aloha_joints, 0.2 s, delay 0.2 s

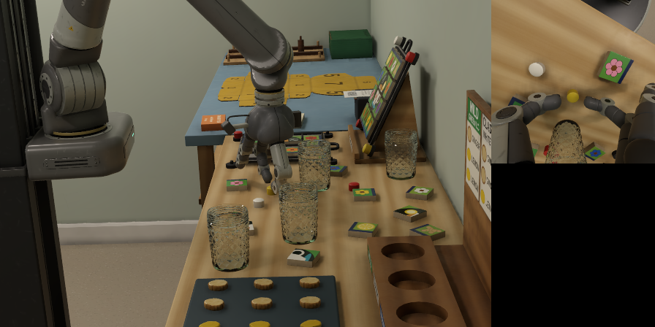R joints 56 25 38 119 -33 51 -125, 476 -165 19, -2 4 -100, -27 96 5, 37, tips 0 -32 158, 30 123 158, 0 28 160, -30 124 157. Torso joints 686. Base. Camera 408 -1765 563, 1 96 -30, 100 -3 -6
[0.975, 0.440, 0.668, 2.082, -0.573, 0.896, -2.177, 0.24, 0.000, -0.032, 0.158, 0.030, 0.123, 0.158, 0.000, 0.028, 0.160, -0.030, 0.124, 0.157, 0.686, 0.000, 0.000, 0.000]

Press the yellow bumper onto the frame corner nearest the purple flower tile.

[0.966, 0.452, 0.659, 2.088, -0.580, 0.873, -2.159, 0.13, 0.000, -0.026, 0.156, 0.030, 0.123, 0.158, 0.000, 0.019, 0.157, -0.030, 0.122, 0.159, 0.686, 0.000, 0.000, 0.000]
